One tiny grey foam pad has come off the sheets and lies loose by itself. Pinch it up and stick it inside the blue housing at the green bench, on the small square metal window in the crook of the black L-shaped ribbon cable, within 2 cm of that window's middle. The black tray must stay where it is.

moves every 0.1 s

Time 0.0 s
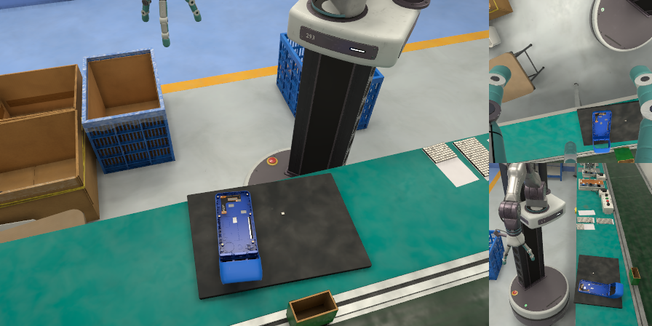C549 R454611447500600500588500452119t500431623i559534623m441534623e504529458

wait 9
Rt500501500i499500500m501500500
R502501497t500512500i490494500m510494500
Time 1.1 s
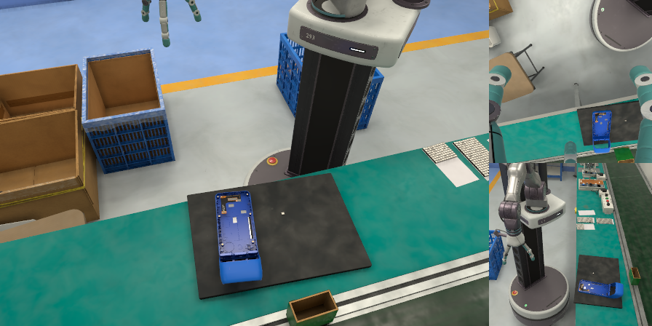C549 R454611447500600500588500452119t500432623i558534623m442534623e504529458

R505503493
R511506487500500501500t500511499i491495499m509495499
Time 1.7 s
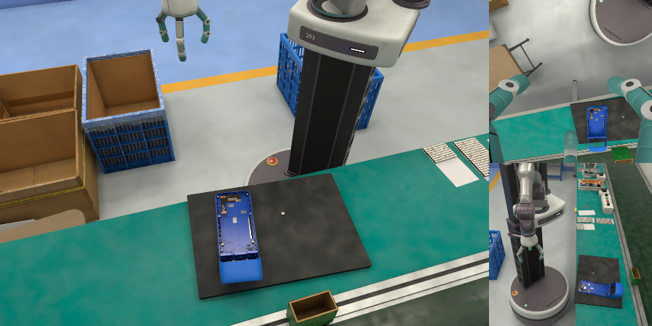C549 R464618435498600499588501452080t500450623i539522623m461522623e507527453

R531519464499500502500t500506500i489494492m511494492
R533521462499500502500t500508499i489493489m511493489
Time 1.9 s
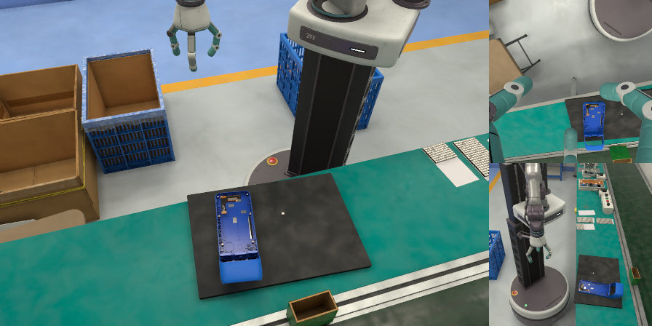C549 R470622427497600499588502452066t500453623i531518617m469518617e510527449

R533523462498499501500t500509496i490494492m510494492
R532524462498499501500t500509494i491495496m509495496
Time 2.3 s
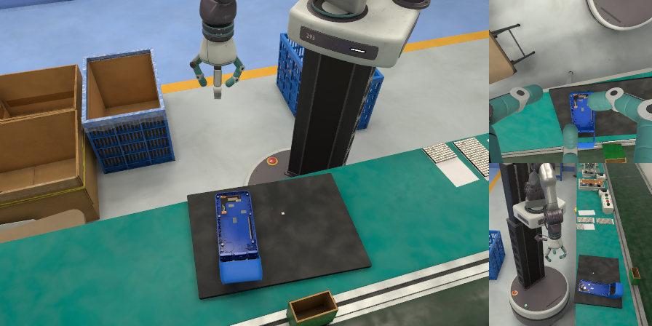C549 R483631412495600496588502453040t500466616i520512612m480512612e513529439

R532526462498500501500t500510494i495497500m505497500
R532528463497500501500t500508497i495497500m505497500
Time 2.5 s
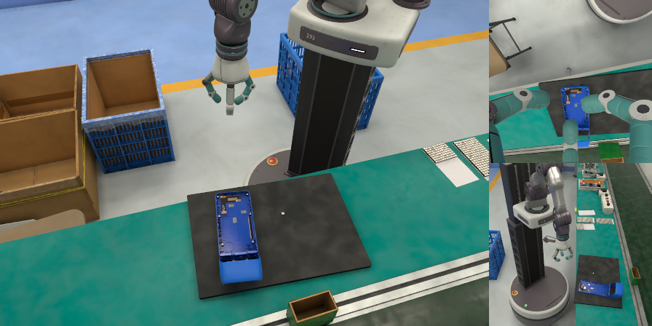C549 R489637405495600495588502453029t500473612i516509612m484509612e514532433

R532529464t500506499
R531530464497500500500t500505499
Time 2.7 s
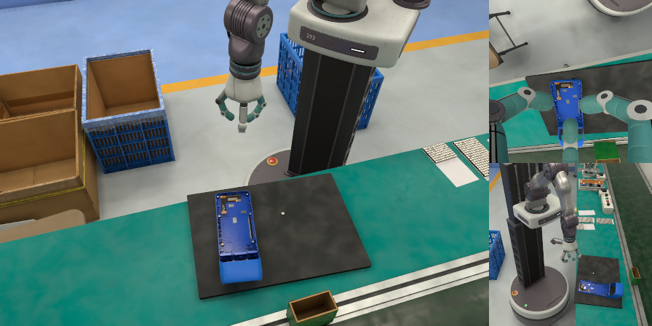C549 R495643397495600493588501453024t500476611i514508612m486508612e516536426

R530531464497500500500t500508499i499499499m501499499
R529533465497500500500t500506500
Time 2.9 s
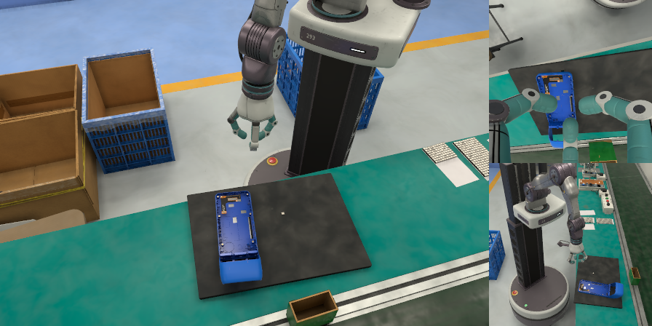C549 R501649390495600492588501453021t500481611i514508611m486508611e518541419

R529534467497499500500t500505500
R527536469497499500500t500500499i498499499m502499499
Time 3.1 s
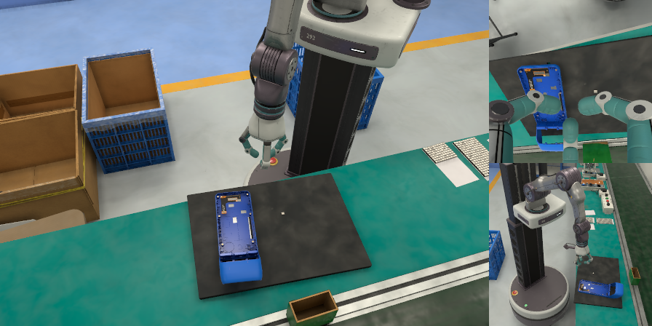C549 R507656384495599490588500453018t500483611i513508611m487508611e521547413

R526536471497500500500t500502498i494497497m506497497
R523536474497500500500t500501499i498499499m502499499
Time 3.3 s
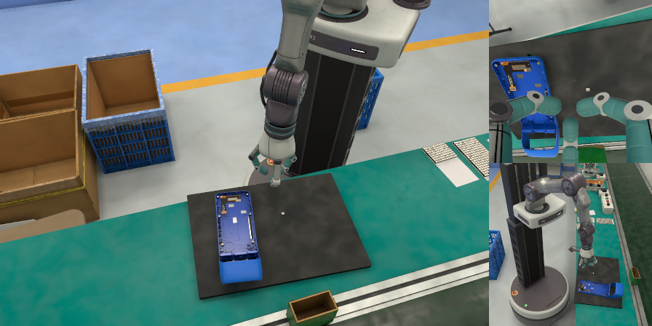C549 R512664378495599489588499453014t500483610i511506610m489506610e524554408

R520534477497500500500t500505498i495497497m505497497
R515531482497500500500t500501502i503502502m497502502
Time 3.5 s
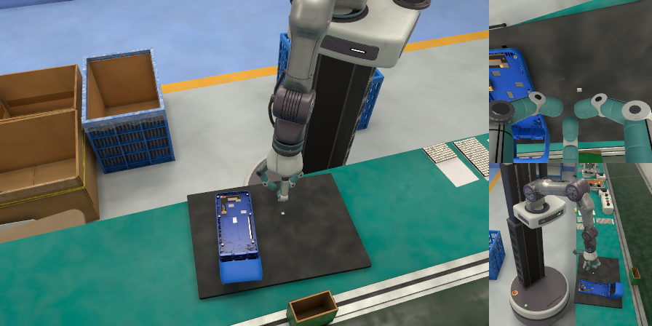C549 R516671373495599487588498453010t500486609i509505609m491505609e526560403

R511526487t500500502
R508518492
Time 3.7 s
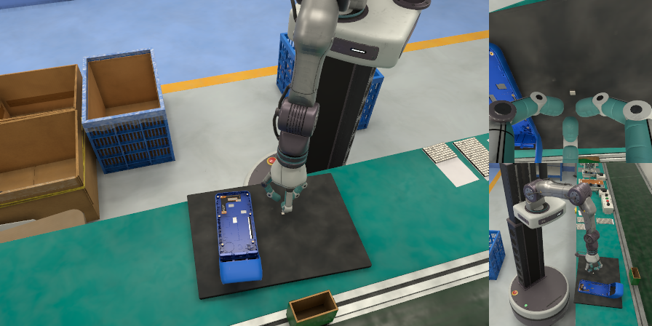C549 R518676371495599486588498453015t500485611i512507611m488507611e528566401

R505511495
R502505498499500500500
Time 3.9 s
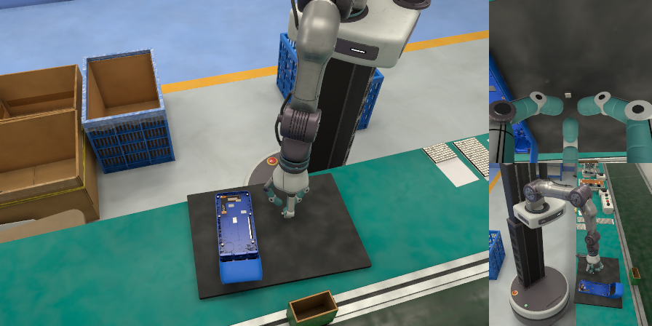C549 R519678370495599486588498453016t500485611i513507611m487507611e528569400

hold
R500500502
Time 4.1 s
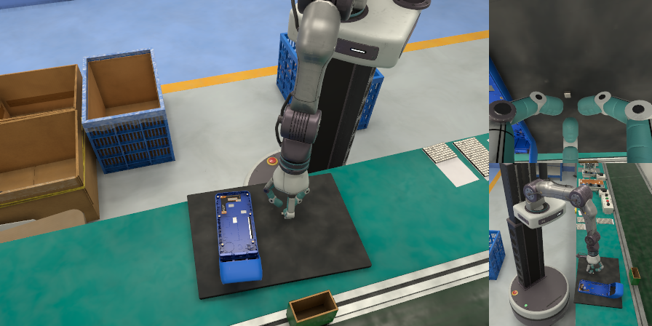C549 R519678369495599485588497453017t500485611i513508611m487508611e529569400

hold
hold
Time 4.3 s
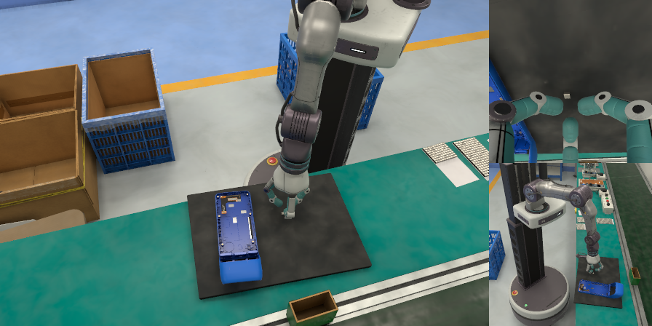C549 R519678370495599485588497453017t500485611i513508611m487508611e529569400

R498503500
R497507500
